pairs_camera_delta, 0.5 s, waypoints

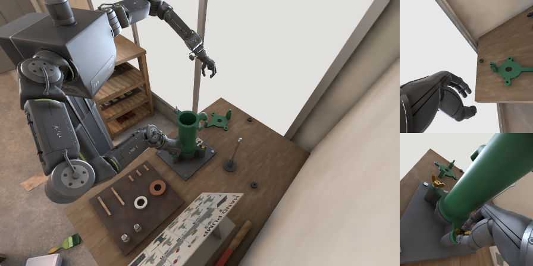R -116 93 882, -5 64 77, 96 -18 20, 4, tips 15 27 104, 15 49 105, 5 38 52, -8 36 47, -19 35 43. L 46 -335 1110, -7 63 77, -99 -16 3, 25, tips 12 -20 104, 20 -58 105, 5 -58 105, -9 -34 56, -18 -33 50. Base. Camera 839, 7 -63 -77

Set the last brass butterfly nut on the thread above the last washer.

R: position x=+0 y=+0 z=+0 grip=+9 thumb thumb_x=+0 thumb_y=-6 thumb_z=+0 index index_x=+0 index_y=+6 index_z=+0 middle middle_x=+0 middle_y=+0 middle_z=+0 ring ring_x=+0 ring_y=-1 ring_z=+1 little little_x=+0 little_y=+0 little_z=+0 | L: position x=+0 y=+0 z=+0 grip=+1 thumb thumb_x=+0 thumb_y=+0 thumb_z=+0 index index_x=+1 index_y=+0 index_z=+0 middle middle_x=+0 middle_y=+0 middle_z=+0 ring ring_x=+0 ring_y=+0 ring_z=+0 little little_x=+1 little_y=+0 little_z=-1 | base forward=+0 left=+0 turn_left=+0.0
